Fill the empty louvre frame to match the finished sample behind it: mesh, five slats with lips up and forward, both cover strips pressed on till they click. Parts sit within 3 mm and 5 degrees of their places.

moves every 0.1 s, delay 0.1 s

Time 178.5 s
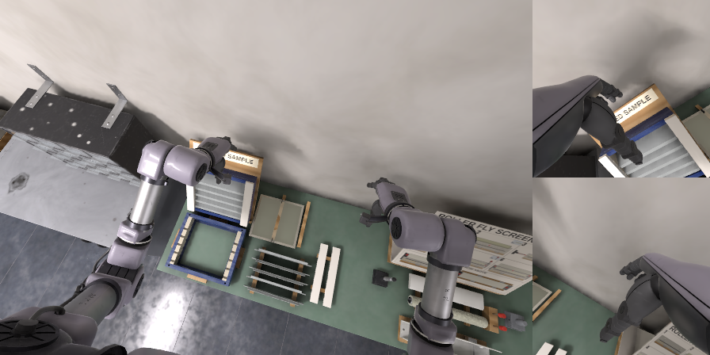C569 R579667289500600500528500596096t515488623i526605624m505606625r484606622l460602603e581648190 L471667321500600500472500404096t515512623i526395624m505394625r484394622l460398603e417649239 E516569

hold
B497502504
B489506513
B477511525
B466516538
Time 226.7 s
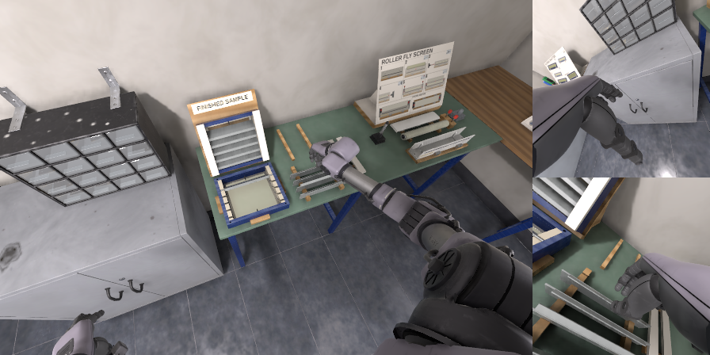C558 R553701395500600500464500593018t515530625i522563625m505563626r489540566l473538559e596633301 L406667244500600500574500433096t515512623i526395624m505394625r484394622l460398603e457649159 E452558

R501513499
R501514500
R500513500
R499511501
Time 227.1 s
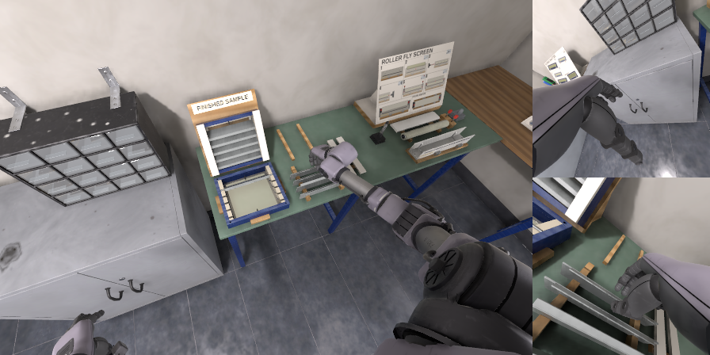C558 R553707395500600500465500594018t515530625i522563625m505563626r489540566l473538559e593635300 L406667244500600500574500433096t515512623i526395624m505394625r484394622l460398603e457649159 E452558

R499510501
R499507502
R500504501
hold
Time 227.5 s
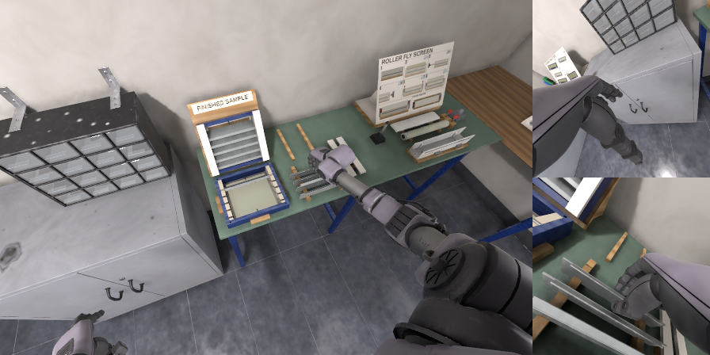C558 R553710395500600500465500594018t515530625i522563625m505563626r489540566l473538559e589637300 L406667244500600500574500433096t515512623i526395624m505394625r484394622l460398603e457649159 E452558

R500501500
hold
hold
R501500499507498502500t500503500i500498500m500498500
R501500498513496505500t500506500i500495500m500494500
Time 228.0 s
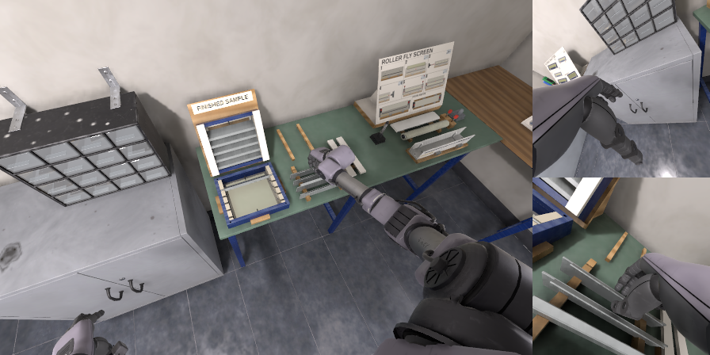C558 R553711395500600500465500594018t515530625i522563625m505563626r489540566l473538559e589637300 L406667244500600500574500433096t515512623i526395624m505394625r484394622l460398603e457649159 E452558

R501501496509497504500
Rt500505500i500495500m500494500
R499499502501499500500t500505500i500495500m500494500
Rt500505500i499495500m500494500
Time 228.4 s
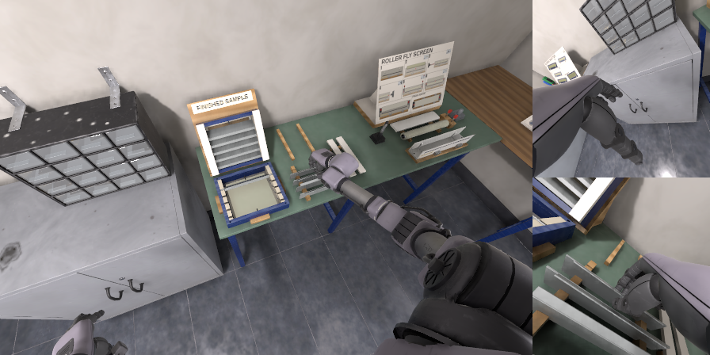C558 R553711395495599512462487592007t515536625i521558625m505557626r489540566l473538559e592638296 L406667244500600500574500433096t515512623i526395624m505394625r484394622l460398603e457649159 E452558

Rt500505500i499494500m500495500
Rt500505498i500498499m500497498
R501496500t502514494i500494497m500493495r500500498l500500498
R501491499t503523489i499490495m500489493r500500497
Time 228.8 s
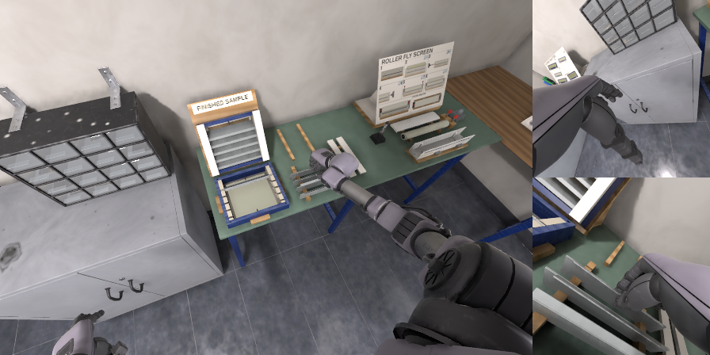C558 R553711395496599512461487591000t515538625i521554626m505553626r489540566l473538559e592638296 L406667244500600500574500433096t515512623i526395624m505394625r484394622l460398603e457649159 E452558

R500482500t503525489i499488495m500488493l500500497
R499474501r500500497
R499468500t503522490m500487493r500500497l500500498
R496468497501501501500l500500498
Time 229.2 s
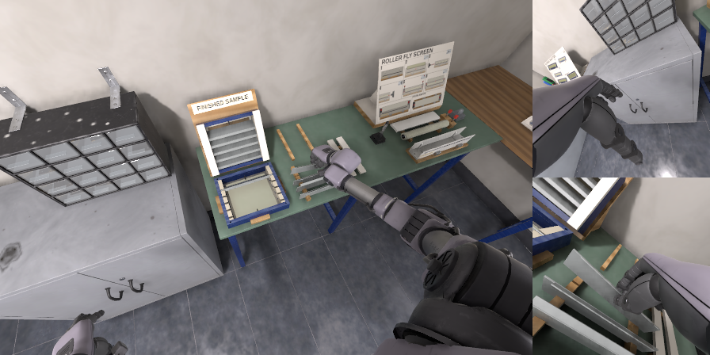C558 R553703395496599512461487591000t515541624i521554625m505553625r489540563l473538556e598634297 L406667244500600500574500433096t515512623i526395624m505394625r484394622l460398603e457649159 E452558

R488472493503501502500r500500497l500500498
R479478488505501502500
R469487481507501503500i499487494r500501497l500501498
R461493476509501504500
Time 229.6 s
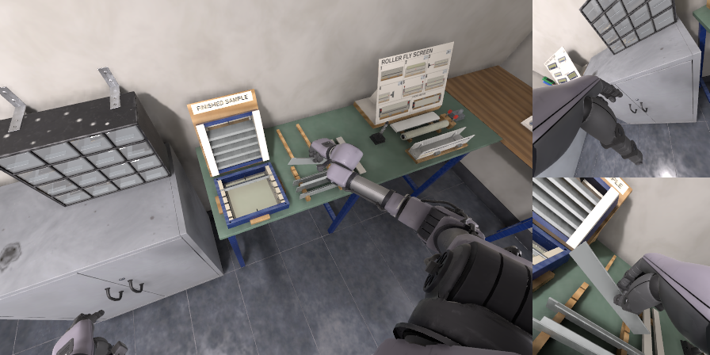C558 R548691392494598517463482591000t515541623i521554625m505553625r489540559l473538554e605631296 L406667244500600500574500433096t515512623i526395624m505394625r484394622l460398603e457649159 E452558

R456498473512501505500
R453500473514501506500r500501499l500501498
R452501472515501506500
R453501472516501506500
